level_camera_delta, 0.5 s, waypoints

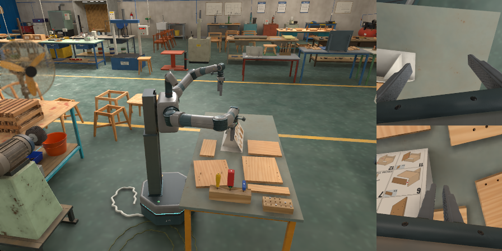R 360 1072 1938, 0 100 0, -46 0 -89, 16. L 311 862 2545, 0 100 0, -5 0 100, 128. Base. Camera 1220, -1 44 90, 100 1 0

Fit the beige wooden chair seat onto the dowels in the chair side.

R500500501500500500501 L500500500500500500500 B502503499
